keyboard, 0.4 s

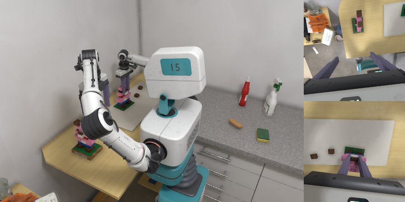R -186 855 1458, 0 100 1, -58 1 -82, 31. L -244 625 873, 0 100 0, 46 0 89, 128. Base. Camera 1004, 0 55 84, 100 0 0

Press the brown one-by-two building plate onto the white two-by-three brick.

R> f10 x10
